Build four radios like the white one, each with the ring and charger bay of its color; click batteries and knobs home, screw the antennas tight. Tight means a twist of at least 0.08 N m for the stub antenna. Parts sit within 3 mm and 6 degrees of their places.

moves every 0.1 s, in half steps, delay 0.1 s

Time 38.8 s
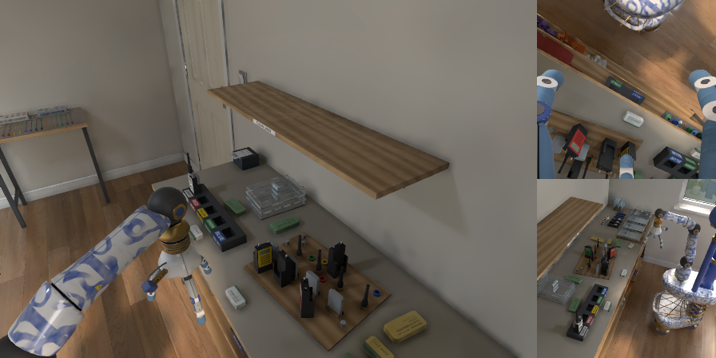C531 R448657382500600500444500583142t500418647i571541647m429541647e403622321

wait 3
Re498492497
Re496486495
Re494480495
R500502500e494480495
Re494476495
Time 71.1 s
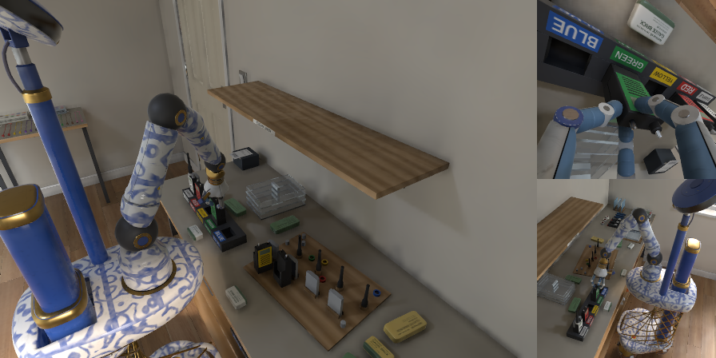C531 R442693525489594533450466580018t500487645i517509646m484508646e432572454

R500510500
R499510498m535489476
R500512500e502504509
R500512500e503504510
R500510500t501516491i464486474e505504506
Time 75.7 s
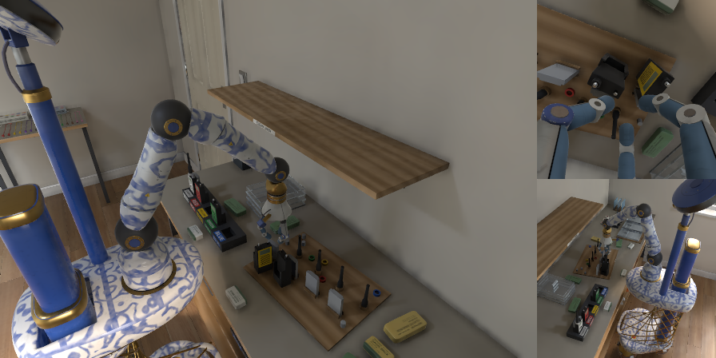C531 R503682460499600503451497587032t500476646i521512647m479512646e441572438

R526530474496500498500
R513530487
R505520496
hold
hold
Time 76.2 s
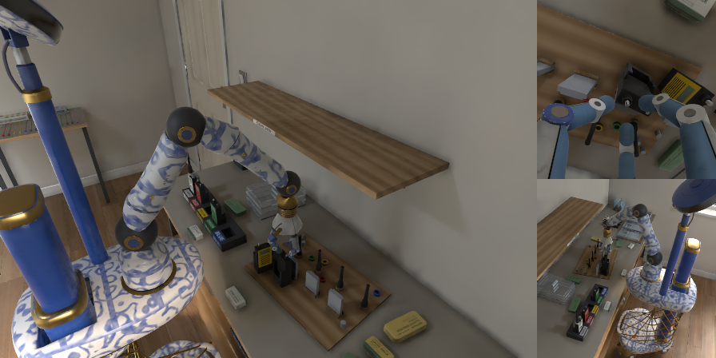C531 R509689453500600500451500587032t500476646i521512647m479512646e448575437

hold
R499510498t500495500i504502500m496502500
R499524498
R499538498
R499544498m498501500
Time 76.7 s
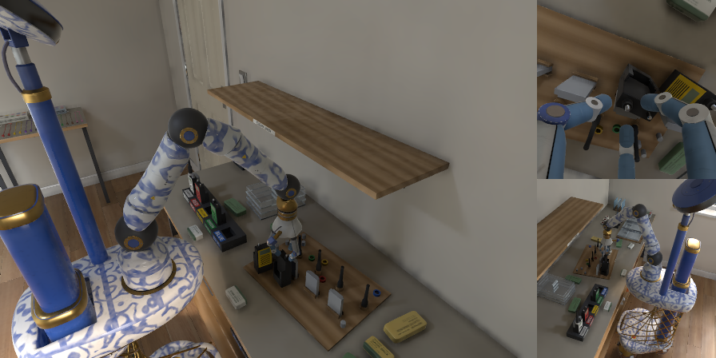C531 R509692453500600500451500587040t500472646i524514647m476514646e449576437

R500538500
R500528500
R500514500
hold
R500500500
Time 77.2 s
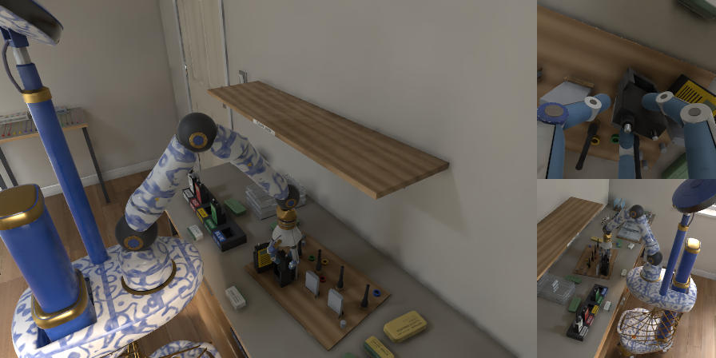C531 R509699453500600500451500587042t500471646i525514647m475514647e454579438

hold
Rt500502500i497499500m502499500
Rt500504500i495497500m504498500
hold
Rt500504500i495497500m504498500
Rt500504501i495497500m504497500
Rt500504501i495497500m504497500
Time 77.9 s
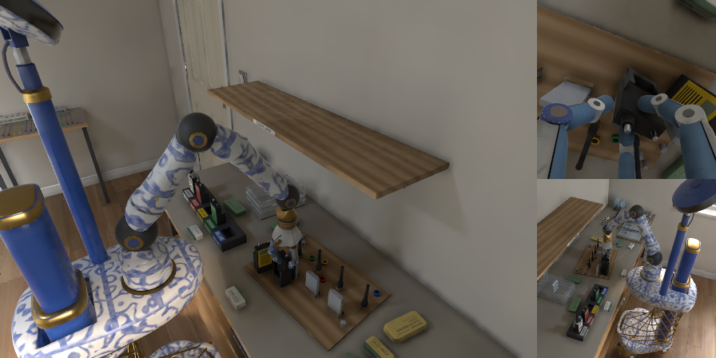C531 R509699453500600500451500587031t500476646i520511647m479512647e454579438

Rt500504500i495497500m504497500
Rt500506500i500500499m500500499
Rt500506499i500501499m500501499
Rt500503500
Rt500508496i484491493m515492494
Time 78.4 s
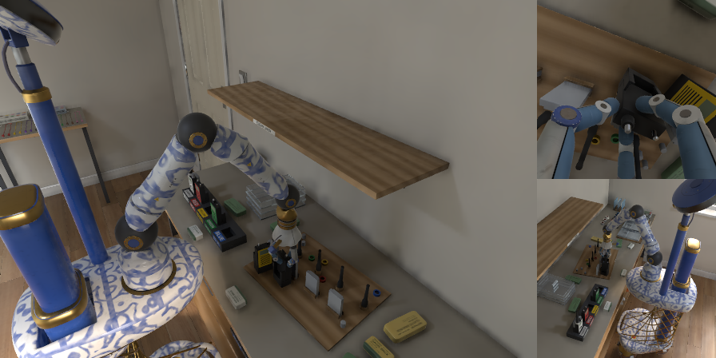C531 R509699453500600500451500587025t500483647i519510647m480511646e454579438

Rt500516490i472484483m526485485
R500496500t500523485i465480475m533481477
R500482500i467483476
R499466498t500522487m532484478
R493444498t500520488
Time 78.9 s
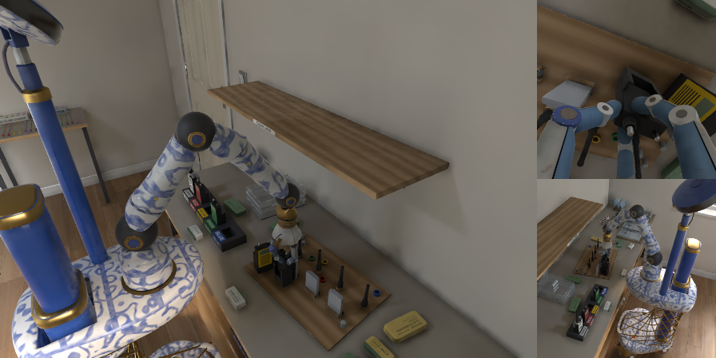C531 R509697453500600500451500587018t500486644i516506646m482508646e453579438

R488426497497504500500m533485477
R478410497493514501500i467486476
R468402502491526502500
R465404510493544501500
R465414517495558497500
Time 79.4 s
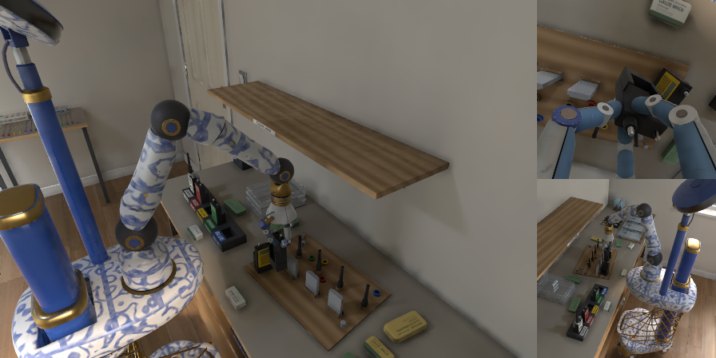C531 R504676453500600496463504593018t500486644i516507646m482508646e440571437

R464430526496566495500
R462446536498570494500
R460462542501572494500i466487476
R458474546503574495500
R455486549505574496500
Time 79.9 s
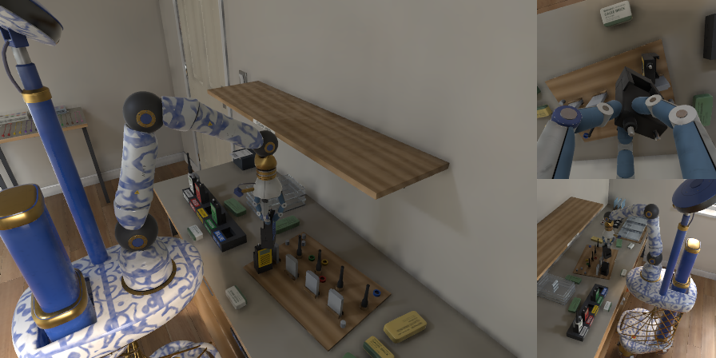C531 R494661461502600493524506597018t500486644i515507646m482508646e425566437

R454496552503574498500
R452502556503572498500
R451506557503572498500
R451510557505574496500t500519489i466487476m534486477
R451512557505574496500
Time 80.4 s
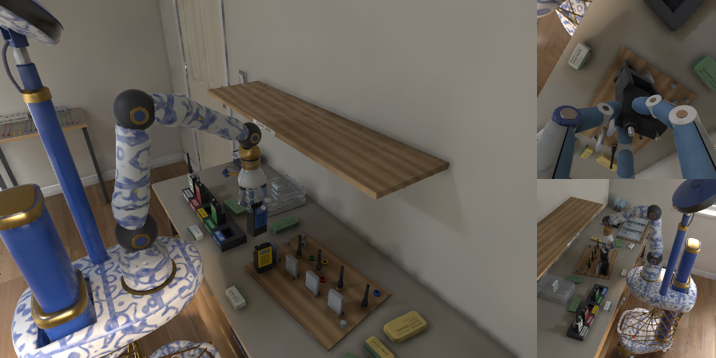C531 R481661475502600494579502562018t500486644i515507646m482508646e419565438

R452514559503574498500
R451514560503572498500
R449516558503572498500
R449518558503574498500t500518490i465488476m535485476
R451520557503574498500
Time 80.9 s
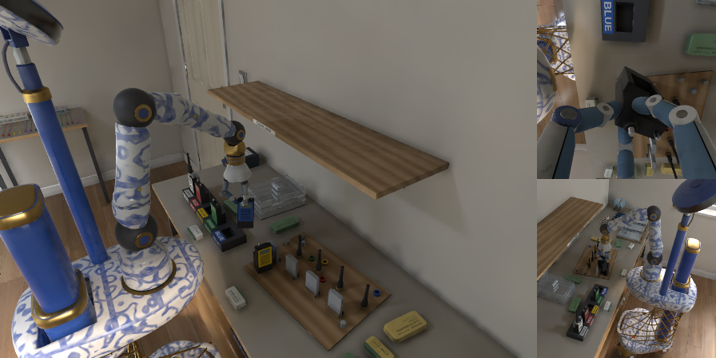C531 R468665491502600495600498501018t500486644i515507646m482509646e418565441

R452522559502574496500
R449526558503574495500
R449532558505572496500
R452540556503570498500
R457548552503564498500
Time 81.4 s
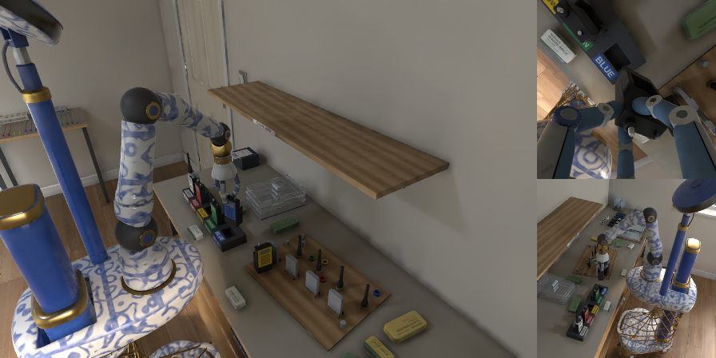C531 R455673506502600496579496439018t500486644i515508646m482509646e419566448

R466556540503552498500i464488475m535486476
R476558527502536499500
R487552516502520499500
R495540507502508499500t500517491i465488476
R497522500
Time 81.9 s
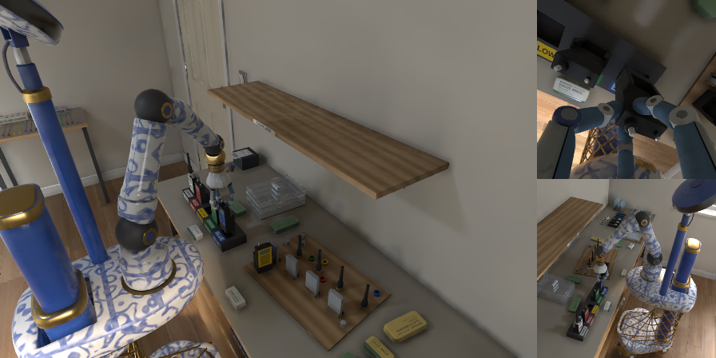C531 R448687514503600496553495416018t500487644i515508646m482509646e422571460

R499506498500502500500
hold
R502498499500500500500t500516491i464488475m535487476
hold
R501504502499500498500
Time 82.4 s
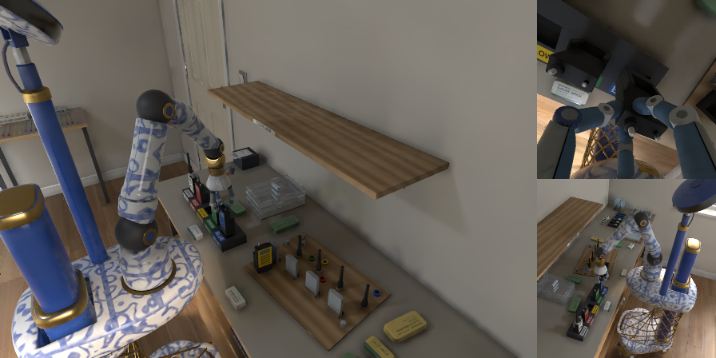C531 R448689514503600496552495415018t500487644i515508646m482509646e423572462

R500508503496500498500
R498510504495500497500
R500508503
R500508500
R500508500
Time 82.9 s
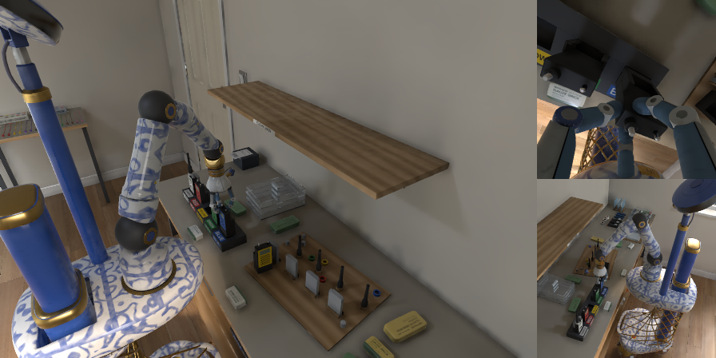C531 R448691515505600494552492415018t500487644i515508646m482509646e423573464

R500510500t500515492i464489475
R500510500
R500510500
R500510500
R500510500
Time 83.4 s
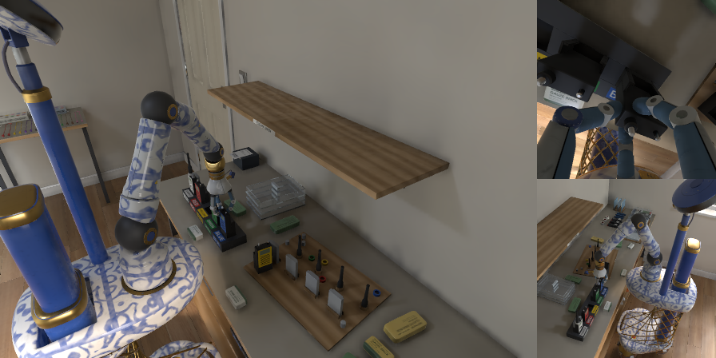C531 R448694515505600494552492415018t500486645i515508646m482509646e423574466

R500510500
R500512500
R499512498
R500510497
R502508499t500514493m536488476
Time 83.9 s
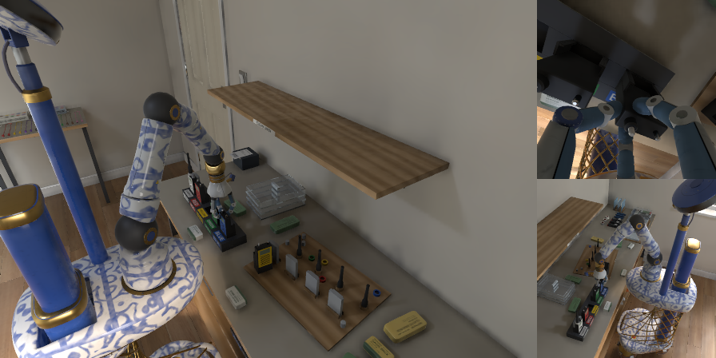C531 R448697515505600494552492415018t500486645i515508646m482509646e424575468

R500508500
hold
R500498500
hold
hold
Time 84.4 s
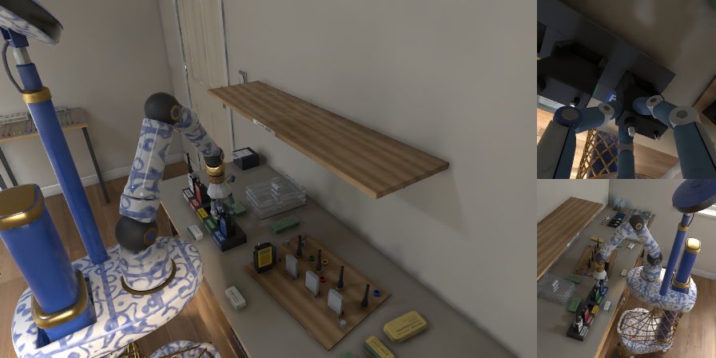C531 R448698515505600494552492415018t500487645i515508646m482510646e425576469

hold
Rt500513493i463490475
hold
R500500500t500509495i472491483m526489484
Rt500503499i491498497m509497497
R500500500500502500500t500499500i501500500m500501500
Rt500499500i501501500m499501500
R500502500500500500500t500498500i501501500m499501500
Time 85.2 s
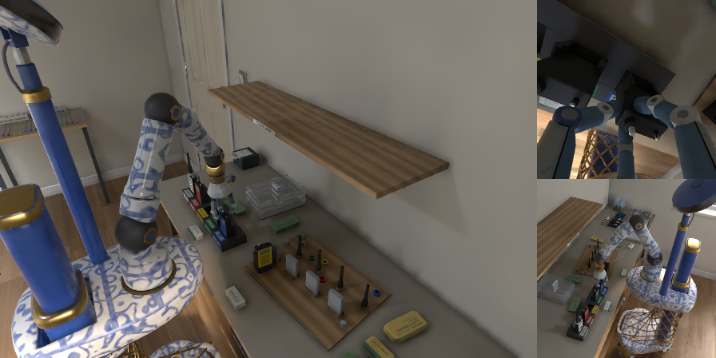C531 R448698515505600494552492415022t500485645i517509647m481510647e425576469

Rt500498500i501501500m499501500
R499496498t500496500i502502500m498502500
R499484498t500497500i502502499m498502499
R500468500i501501499m499501499
R502452499500498500500m501499500
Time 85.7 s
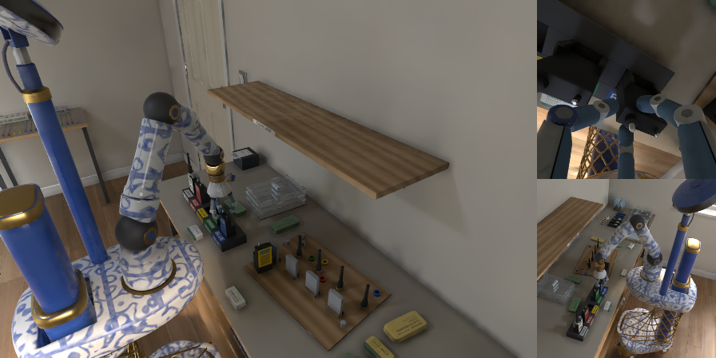C531 R448696515505600494552492415028t500481645i520511646m478512646e424575468

R505444496500496500500t500498500i501501500
R508446488500490500500t500497501m501499501
R517452479500480503500t500496501m501500500
R532462459501466504500
R545472444502450506500
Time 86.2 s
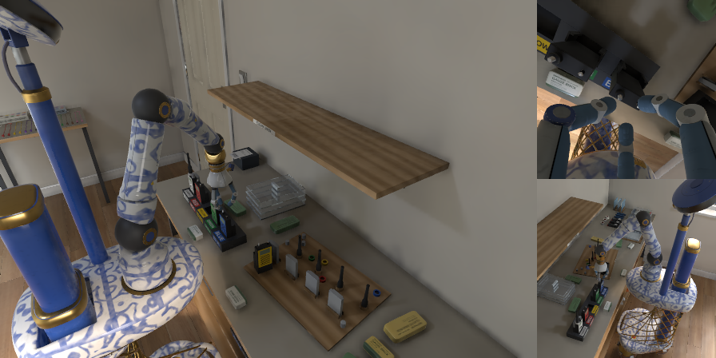C531 R451683512504600495561493421030t500478646i521511646m479511646e421570459

R555482428501438504500
R560490421501432504500
R562498417501428504500
R564500416501428504500
R565500418500428503500
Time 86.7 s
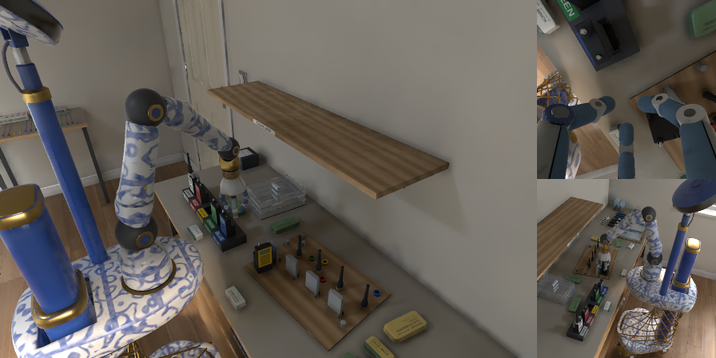C531 R466680492502600499595498468031t500477646i521512646m480512646e422567447

R563502419498426501500
R562508420498428501500
R558514425500434500500
R547520440500446500500
R533526455500460500500
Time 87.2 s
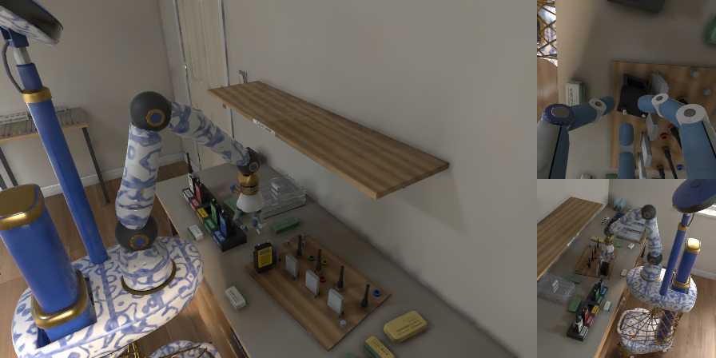C531 R482682472501600500596499528031t500477646i521512646m480512646e427567441

R518532475500476500500
R508530488500488500500
R502518496
hold
hold
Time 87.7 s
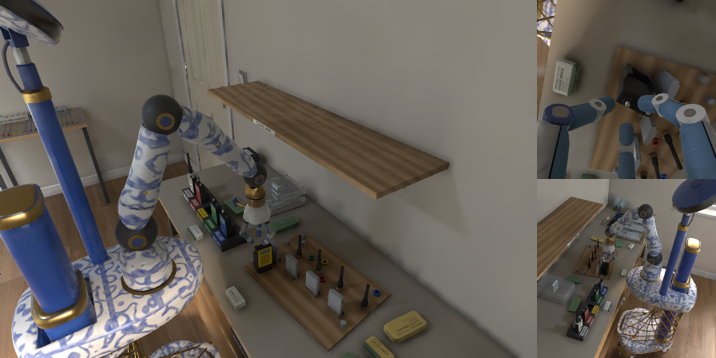C531 R485689467500600501590500543031t500477646i521512646m480512646e434569441

R501500502t500498500i501501500m499501500
R500510500t500494500i505503500m495503500
R500524500
R500536500499498498500
R499544498
R497538500
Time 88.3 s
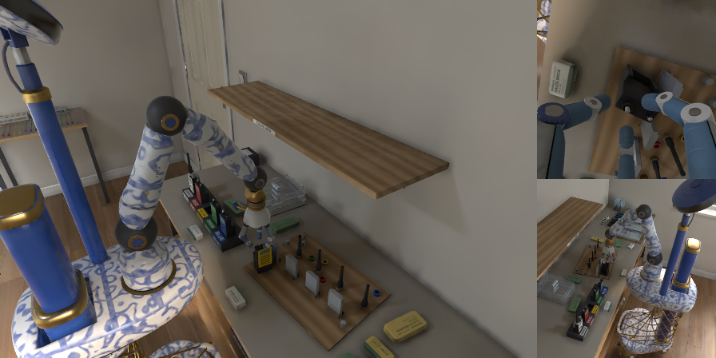C531 R485693467500600500590500543041t500471646i525514646m475514646e437570442

R500528500
R500514500
hold
R500500500
hold
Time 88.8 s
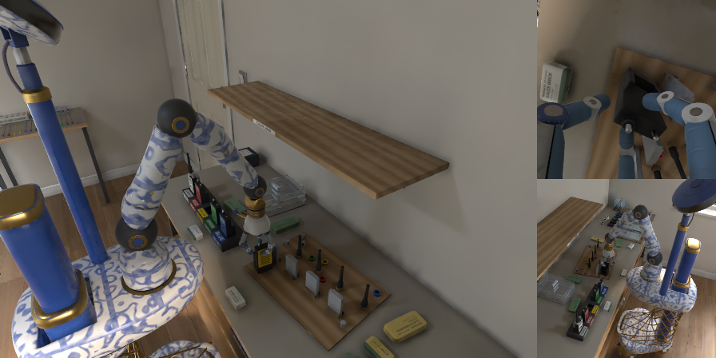C531 R485699467500600500590500544042t500471646i525514646m475514646e441572444

Rt500502500i498499500m502499500
Rt500504500i496498500m504498500
hold
Rt500504500i496498500m504498500
Rt500504500i496498500m504498500
hold
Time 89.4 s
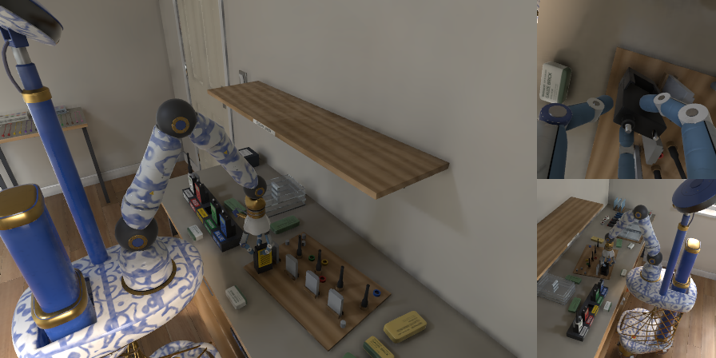C531 R485699467501600500590500544034t500475646i522513646m479513646e441573444

Rt500504500i496498500m504498500
Rt500504500i496498500m504498500
Ri499499500m499500500
Rt500504501i501500500
Rt500504501m499501500
